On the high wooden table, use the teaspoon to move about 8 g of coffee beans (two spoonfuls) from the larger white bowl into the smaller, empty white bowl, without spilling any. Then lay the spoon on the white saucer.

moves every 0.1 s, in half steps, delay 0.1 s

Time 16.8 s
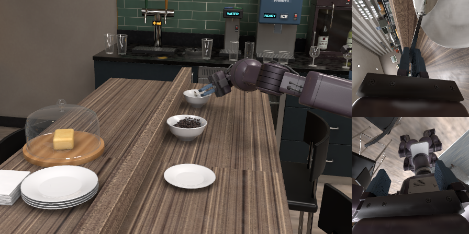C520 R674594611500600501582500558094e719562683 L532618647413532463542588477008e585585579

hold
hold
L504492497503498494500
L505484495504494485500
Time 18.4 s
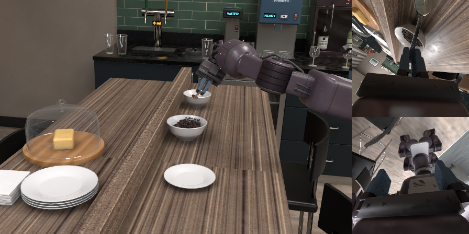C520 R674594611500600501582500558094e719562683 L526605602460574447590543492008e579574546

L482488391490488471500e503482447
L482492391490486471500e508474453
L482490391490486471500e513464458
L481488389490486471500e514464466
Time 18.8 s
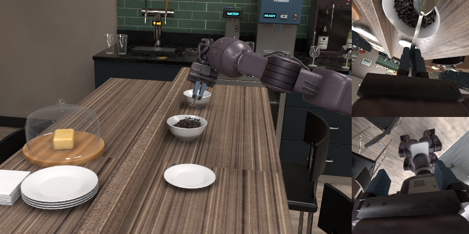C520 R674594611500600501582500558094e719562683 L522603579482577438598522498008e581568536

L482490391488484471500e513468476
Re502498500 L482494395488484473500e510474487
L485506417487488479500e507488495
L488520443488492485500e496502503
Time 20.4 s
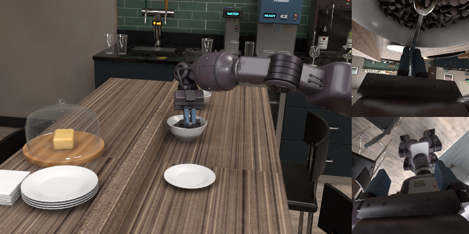C520 R674594611500600501582500558094e720561683 L517621562506581442600500510008e581569534

L498514518531500502500
L498508512533500504500
L499504506533500504500
L502500498533500504500
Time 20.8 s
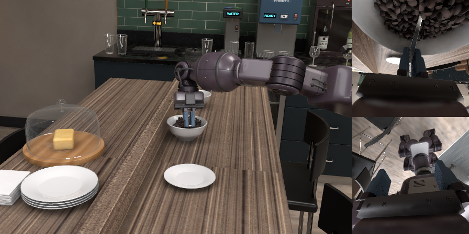C520 R674594611500600501582500558094e720561683 L516623565504592462600500510008e581570527

L503496490531500504500
L502494484531500502500
L501492480529500502500
L503492477527500503500
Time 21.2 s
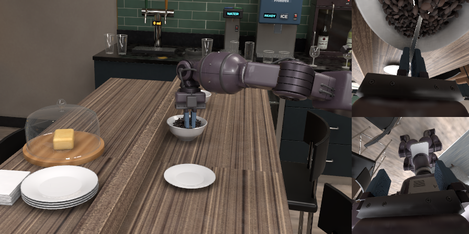C520 R674594611500600501582500558094e720561683 L517622562502599483600500510008e584571515

L502490482520500501500
L502490488512500500500
hold
hold
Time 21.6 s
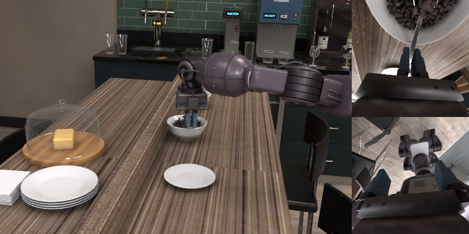C520 R674594611500600501582500558094e720562683 L517620559501600494600500510008e586571508

L500500500500500500500
hold
hold
hold
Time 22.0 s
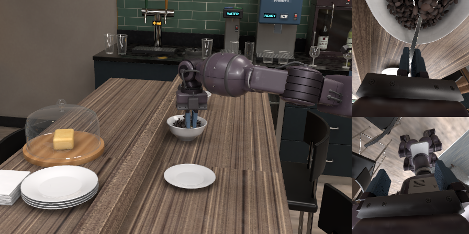C520 R674594611500600501582500558094e720561683 L517620559501600494600500510008e586571508

L501500506
L502498512500498500500
L503498522
L506498531
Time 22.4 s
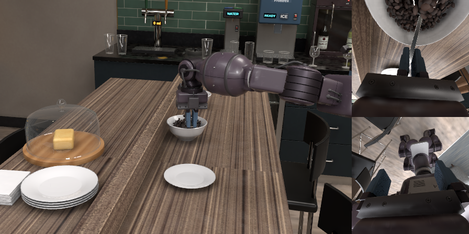C520 R674594611500600501582500558094e720561683 L518620561501600494599500511008e585571510

L510498543498498500500
L511496553498496500500
L513496565e492484545
L514496575500496500500
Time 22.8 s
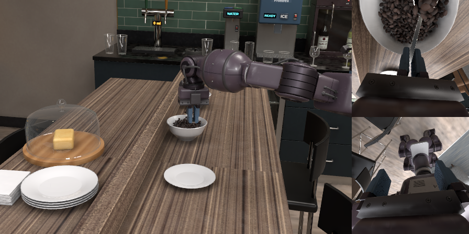C520 R674594611500600501582500558094e720562683 L520619572501600493599500512008e584569517

L515494583500496500500
L516496589500494500500
L516498593500494500500
L518500594500494500500
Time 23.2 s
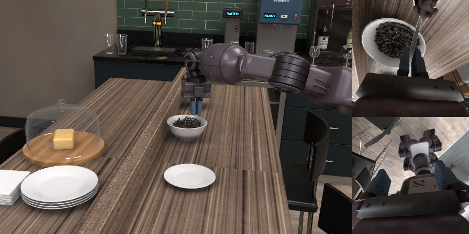C520 R674594611500600501582500558094e720562683 L523619591501600492599500516008e582567530

L518498592500496500500
L518498592500496500500e498496579
L518498592500494500500e503494582
L516496595500494502500
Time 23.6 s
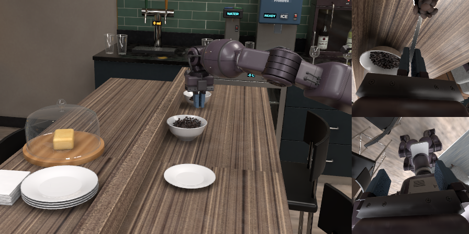C520 R674594611500600501582500558094e719562683 L528618611502600492598500520008e582566547

L516498593500494502500
L516498591
L517498584500496500500
L516498579500496500500
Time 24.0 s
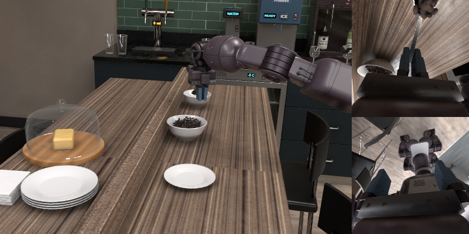C520 R674594611500600501582500558094e719562683 L531618630502600492597500524008e584569565

L513500569500496500500
L510500559500496502500
L506502548497498506500
L503504536494500513500e520502546
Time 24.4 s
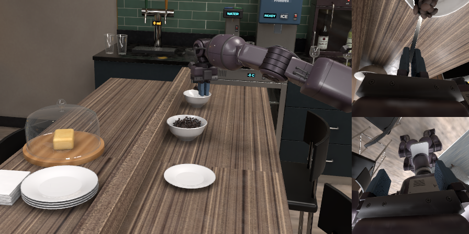C520 R674594611500600501582500558094e719562683 L534618643501600491597502526008e588572579

L497506525489502522500
L496506513486502528500
L495508505484504530500
L494508499484504530500
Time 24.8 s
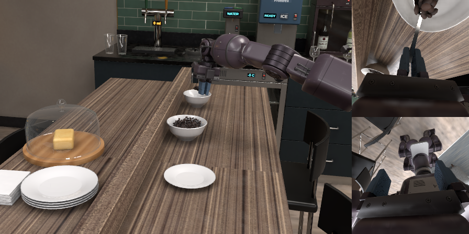C520 R674594611500600501582500558094e719562683 L533620646482597482595522523008e591570583

L496504499482504529500
L498498498482506529500
L498498500482508529500
R500500500 L498498500482508529500
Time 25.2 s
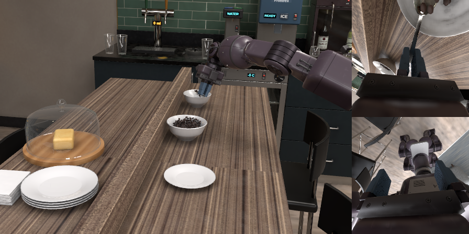C520 R674594611500600501582500558094e719562683 L532620646461587471588544515008e592567584

L498500500482506529500e504500503
L498498500482508529500
L498498498482508529500e500504502
L500496500484510530500
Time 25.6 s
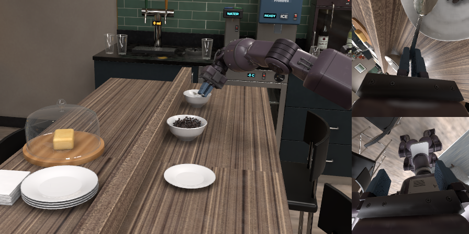C520 R674594611500600501582500558094e719562683 L532619646442572463577563503008e593567585

L500496500484510530500e498504500
L498496500484510528500
L496498501484510528500e498508502
L498496502486512530500e496510501
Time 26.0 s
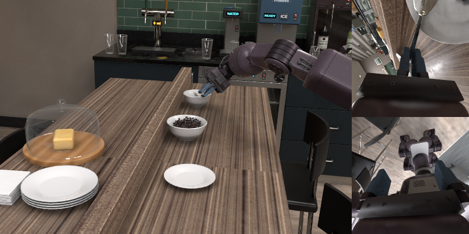C520 R674594611500600501582500558094e719562683 L532619646425553460561578489008e593568586

L500496502486512530500
L500494500488510528500
L500498502491508523500
L498500502494508517500e496506501
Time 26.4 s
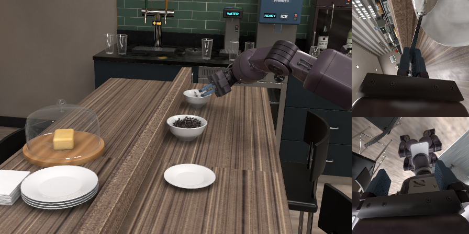C520 R674594611500600501582500558094e720561683 L532618646413533463543588478008e593569586

L498498500495504509500
L500496498
L504492499505498493500e493502493
L504490501510494485500e492502487
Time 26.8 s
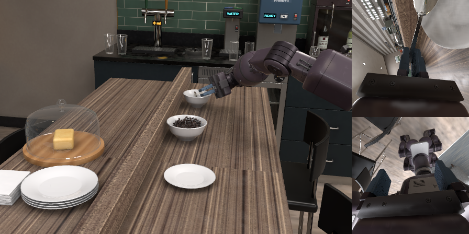C520 R674594611500600501582500558094e719562683 L532617647412531464541588477008e592569585

L504482499519488473500
L508474503524486465500
L514474516527488462500
L519484534528490464500
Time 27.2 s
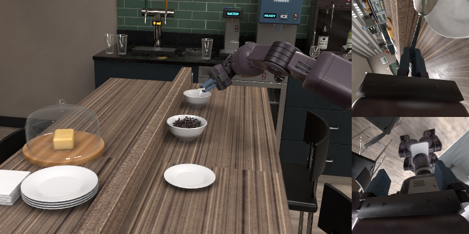C520 R674594611500600501582500558094e720561683 L534612648426556463562579495008e591568583

L521498554526490468500
L523506568526492470500
L526508573527494472500
L523508570525496475500
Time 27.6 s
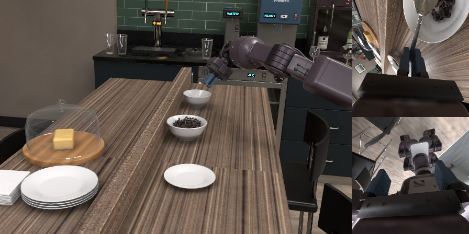C520 R674594611500600501582500558094e719562683 L539613661443578472578561513008e595573592

L519508556521498479500
L513508539514498486500
L507504519507500493500
hold
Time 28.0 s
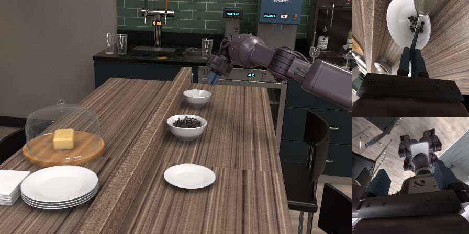C520 R674594611500600501582500558094e719562683 L542615670453586480584550520008e599577599

hold
hold
L498500486500494498500
L496500468501486496500
